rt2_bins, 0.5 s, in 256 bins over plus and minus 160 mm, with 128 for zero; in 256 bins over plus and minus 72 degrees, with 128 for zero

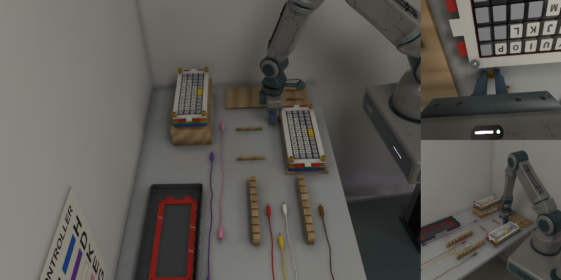R 454 -174 15, 0 -1 -100, 15 99 -1, 14. Base. Camera 739 930 980, -4 -73 -68, -99 12 -7

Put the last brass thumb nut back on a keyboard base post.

0 128 129 159 129 128 163 255 128 128 128
